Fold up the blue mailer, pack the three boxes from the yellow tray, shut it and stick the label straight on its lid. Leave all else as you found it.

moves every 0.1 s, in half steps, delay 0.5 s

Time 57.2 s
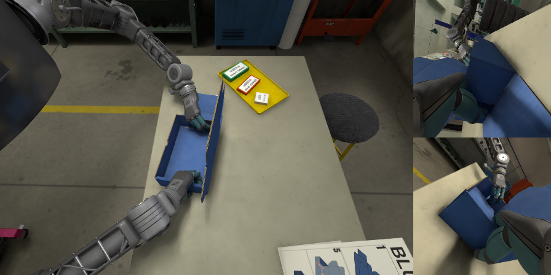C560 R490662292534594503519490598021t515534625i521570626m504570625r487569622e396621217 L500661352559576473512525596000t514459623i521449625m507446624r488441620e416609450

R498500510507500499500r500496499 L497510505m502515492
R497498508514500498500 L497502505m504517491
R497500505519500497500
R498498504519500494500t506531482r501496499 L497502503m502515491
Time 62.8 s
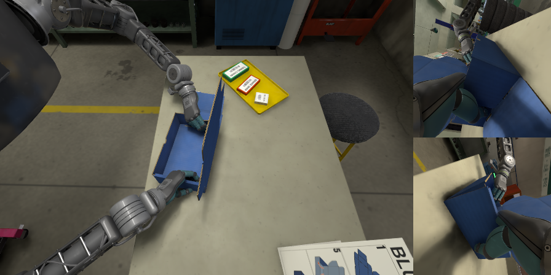C560 R490660292560580500520486597004t520543623i519561624m505562624r487565621e386625216 L500661351558577473512525596000t514459623i520448625m506446624r488443620e416609451

R489548512490500485500t497513495i500495498
R489550512t496512495m500498499
R489552512t496511496i500496499
hold
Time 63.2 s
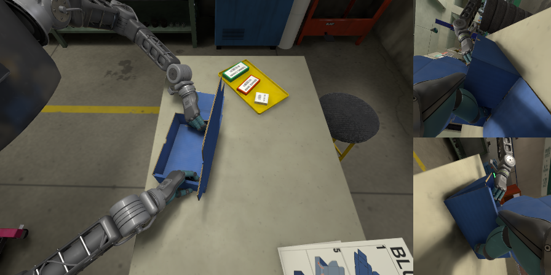C560 R490660292561579499520486597005t520542623i521561625m504563625r487565622e385625216 L500661351558577473512525596000t514459623i520448625m506446624r488443620e416609451

R488552510489500483500t496510496i500497499
hold
hold
Rt496510497m500499499
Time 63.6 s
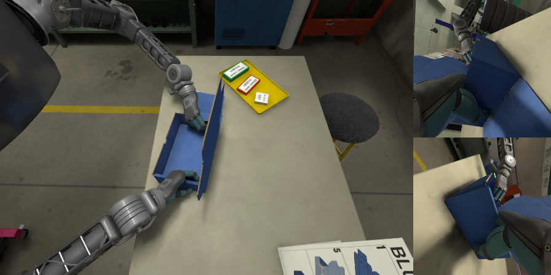C560 R491660292561579499519486597006t520541624i521561625m504563625r487564622e386625216 L500661351558577473512525596000t514459623i520448625m506446624r488443620e416609451

R488550510t497511496i499496499m500498499 Lt503472486i500519491m499512494r500503499
R488532510t497514495i499495498m500497499r500498499 Lt501489496i500507497m500505498r500501500
R488514513t497515494i499494498e475522516 Lt500501500i500499500m501499500r500499500
R488510513 Lt500503500i500497500m502497500r500497500
